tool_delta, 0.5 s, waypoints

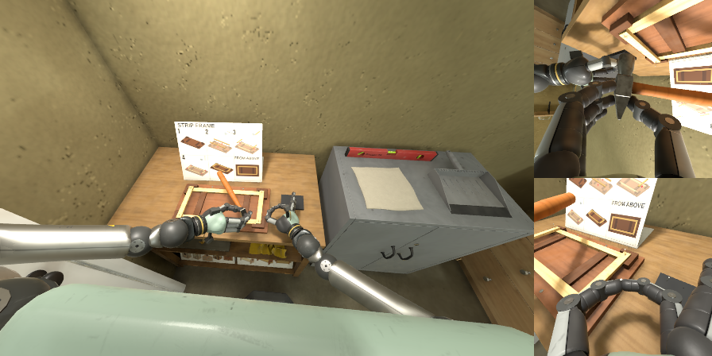R 29 686 378, -47 33 82, 86 -5 52, 0, tips 0 -9 129, 23 104 128, 0 5 130, -23 103 129. L -93 592 306, 72 47 52, -62 9 78, 13, tips 0 13 144, 23 -18 145, 0 -18 145, -23 -31 147. Base. Head 5 52. Camera 765, 0 79 62, 100 0 0

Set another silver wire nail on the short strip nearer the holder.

R484422493478508512500t500503498i500500500m500494497r500502499 L500500499500500500487t500481491i500513495m500515495r500500500 B500500500
